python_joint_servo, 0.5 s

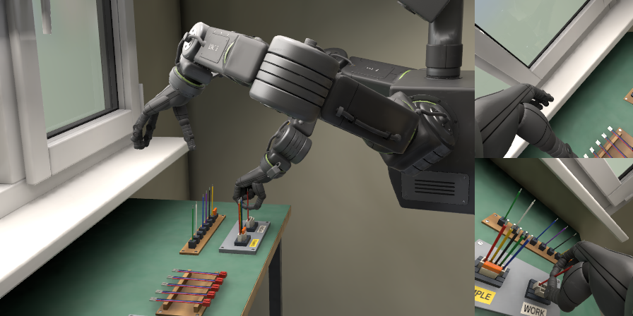R joints 102 28 -122 121 43 -74 113, 486 -73 60, 8 -2 -100, 99 -9 8, 0, tips 15 33 90, 16 43 92, 6 38 52, -8 35 47, -18 36 42. L joints 140 60 -123 114 88 -68 53, 508 254 294, 0 0 -100, -100 0 0, 81, tips 13 10 103, 18 -89 104, 3 -90 105, -11 -90 102, -24 -88 86. Torso joints 660. Base. Camera -51 1232 546, 38 -89 -24, -92 -39 -3
right.servo_j([1.786, 0.488, -2.123, 2.117, 0.744, -1.296, 1.976])
right.gripper.move(0.000)
right.move_thumb(0.015, 0.033, 0.090)
right.move_index(0.016, 0.043, 0.092)
right.move_middle(0.006, 0.038, 0.052)
right.move_ring(-0.008, 0.035, 0.047)
right.move_little(-0.018, 0.036, 0.042)
left.servo_j([2.451, 1.041, -2.139, 1.986, 1.533, -1.190, 0.919])
left.gripper.move(0.081)
left.move_thumb(0.013, 0.010, 0.103)
left.move_index(0.018, -0.089, 0.104)
left.move_middle(0.003, -0.090, 0.105)
left.move_ring(-0.011, -0.090, 0.102)
left.move_little(-0.024, -0.088, 0.086)
torso.move(0.660)
base.move(0.000, 0.000, 0.000)

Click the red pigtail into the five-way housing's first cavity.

right.servo_j([1.796, 0.468, -2.160, 2.102, 0.741, -1.268, 2.000])
right.move_thumb(0.017, 0.048, 0.080)
right.move_index(0.019, 0.028, 0.080)
right.move_ring(-0.009, 0.036, 0.047)
right.move_little(-0.018, 0.035, 0.043)
left.servo_j([2.447, 1.036, -2.139, 1.978, 1.534, -1.187, 0.917])
